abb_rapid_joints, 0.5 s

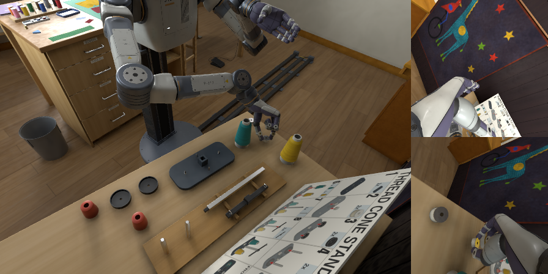R joints 71 31 -89 95 28 -57 20, 652 -91 28, 44 -37 -82, 65 76 0, 10, tips 15 27 124, 16 61 125, 6 44 68, -10 40 60, -21 40 55. L joints 46 20 -40 134 2 -85 140, 544 23 348, 62 -78 -2, -76 -61 22, 96, tips 15 12 123, 21 -106 124, 4 -106 125, -13 -107 122, -28 -104 102. Torso joints 662. Base. Camera 837 -660 601, -44 53 -73, 76 65 2
T_ROB_R: MoveAbsJ [71.2,31.3,-89.4,94.8,27.7,-56.8,19.9], vmax, fine, tool0;
T_ROB_R: g_MoveTo 10.4;
T_ROB_R: Set_thumb [14.8,27.2,124.2];
T_ROB_R: Set_index [15.8,61.1,125.1];
T_ROB_R: Set_middle [6.1,43.9,68.3];
T_ROB_R: Set_ring [-9.6,39.9,60.1];
T_ROB_R: Set_little [-21.0,39.6,54.7];
T_ROB_L: MoveAbsJ [46.1,19.9,-40.2,134.1,1.9,-85.2,139.8], vmax, fine, tool0;
T_ROB_L: g_MoveTo 96.0;
T_ROB_L: Set_thumb [15.0,12.0,123.1];
T_ROB_L: Set_index [21.1,-105.6,124.2];
T_ROB_L: Set_middle [4.0,-106.2,125.3];
T_ROB_L: Set_ring [-12.6,-106.9,121.5];
T_ROB_L: Set_little [-28.2,-104.4,102.2];
Set_torso [661.7];
Set_base [0.0,0.0,0.0];

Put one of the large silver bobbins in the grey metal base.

T_ROB_R: MoveAbsJ [79.8,40.2,-87.8,96.9,43.3,-51.9,5.6], vmax, fine, tool0;
T_ROB_R: g_MoveTo 0.0;
T_ROB_R: Set_thumb [15.8,37.1,122.2];
T_ROB_R: Set_index [16.8,52.6,122.6];
T_ROB_R: Set_middle [6.1,44.0,62.9];
T_ROB_R: Set_ring [-9.5,41.1,56.4];
T_ROB_R: Set_little [-21.2,40.8,51.6];
T_ROB_L: MoveAbsJ [46.5,19.7,-40.1,134.0,2.1,-85.6,139.7], vmax, fine, tool0;
Set_torso [659.7];
Set_base [0.0,0.3,0.0];
